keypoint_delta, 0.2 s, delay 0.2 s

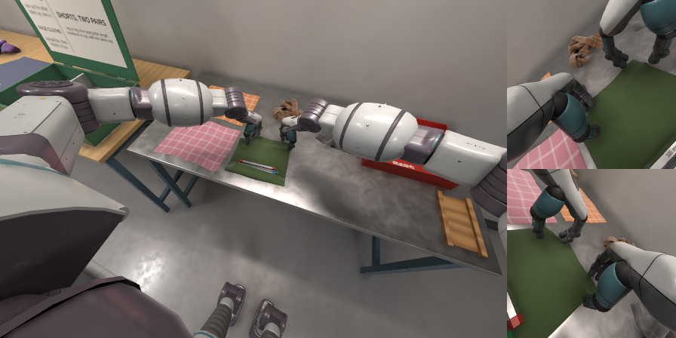R 155 628 548, 2 100 -8, -24 8 97, 43, tips 21 26 153, 30 90 155, 6 90 154. L -11 644 587, -9 99 -14, -52 -16 -84, 43, tips 21 -27 153, 30 -92 155, 6 -90 154. Base. Head 24 57. Camera 671, 0 84 54, 100 0 0

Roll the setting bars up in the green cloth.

R497501502520503510479499503t500499500i500500500m500500500 L495504493505505508511499517t500500500i500497501m500500500 E500500
